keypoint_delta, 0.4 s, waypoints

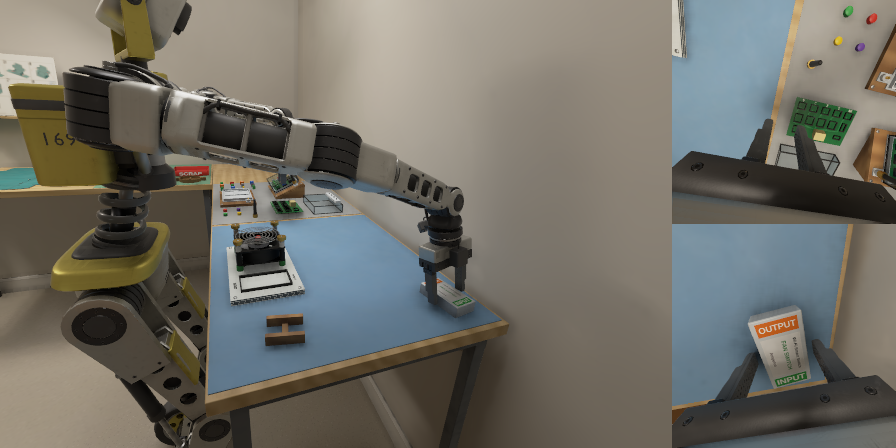R 266 373 580, 17 98 -8, 86 -11 49, 76. L -182 247 1073, 0 100 0, -35 0 94, 31. Base. Camera 399, 2 36 93, 100 -5 0

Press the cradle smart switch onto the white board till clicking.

R500500500524497514476503486 B500500500
